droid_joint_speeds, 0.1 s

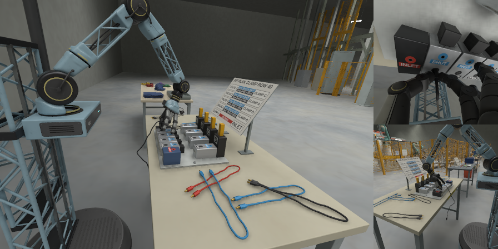R joints -23 40 -3 108 -2 62 98, 524 159 944, -46 -23 -86, 26 -96 12, 5, tips 0 -14 174, 30 95 176, 0 14 177, -30 94 176. Torso joints 554. Base. Camera 377 -852 1309, 27 91 -32, 96 -27 5

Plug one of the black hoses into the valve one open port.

[0.00, -0.04, 0.00, 0.01, 0.00, 0.03, 0.00, 1.00, 0.000, 0.000, 0.000, 0.000, 0.000, 0.000, 0.000, 0.000, 0.000, 0.000, 0.000, 0.000, -0.002, 0.000, 0.000, 0.00]
